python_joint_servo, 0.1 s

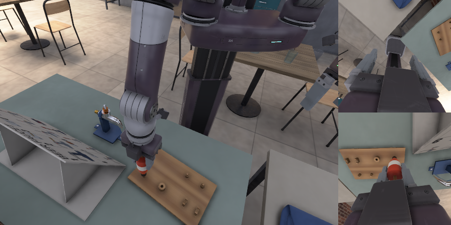R joints 30 52 35 73 0 20 3, 418 -399 115, 0 0 -100, -55 -83 0, 38. L joints -17 26 14 111 0 29 17, 406 83 309, 0 0 -100, 0 -100 0, 94. Torso joints 938. Base. Camera 689 -393 583, -70 15 -70, 14 99 7
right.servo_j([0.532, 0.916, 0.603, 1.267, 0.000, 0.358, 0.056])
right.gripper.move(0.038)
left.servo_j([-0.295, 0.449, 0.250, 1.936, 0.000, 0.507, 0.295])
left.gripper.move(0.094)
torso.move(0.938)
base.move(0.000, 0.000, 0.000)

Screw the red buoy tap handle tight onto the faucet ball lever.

right.servo_j([0.561, 0.807, 0.611, 1.347, -0.001, 0.379, -0.127])
right.gripper.move(0.000)
left.servo_j([-0.295, 0.448, 0.250, 1.937, 0.000, 0.506, 0.296])
